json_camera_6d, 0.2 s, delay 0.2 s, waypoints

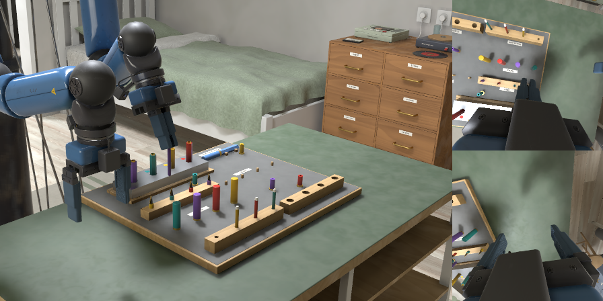R -226 96 1120, -2 93 36, -68 25 -69, 94. L -121 -17 1315, 29 96 6, -68 24 -69, 6. Base. Camera 1474, 3 -93 -36
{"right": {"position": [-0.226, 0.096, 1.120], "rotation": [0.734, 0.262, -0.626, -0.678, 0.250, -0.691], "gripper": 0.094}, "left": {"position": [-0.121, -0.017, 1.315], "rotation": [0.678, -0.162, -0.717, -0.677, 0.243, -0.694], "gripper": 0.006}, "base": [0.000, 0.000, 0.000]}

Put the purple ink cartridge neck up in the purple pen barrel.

{"right": {"position": [-0.226, 0.095, 1.119], "rotation": [0.735, 0.261, -0.626, -0.678, 0.249, -0.692], "gripper": 0.094}, "left": {"position": [-0.181, -0.056, 1.385], "rotation": [0.674, -0.161, -0.721, -0.679, 0.249, -0.690], "gripper": 0.000}, "base": [0.000, -0.001, 0.001]}
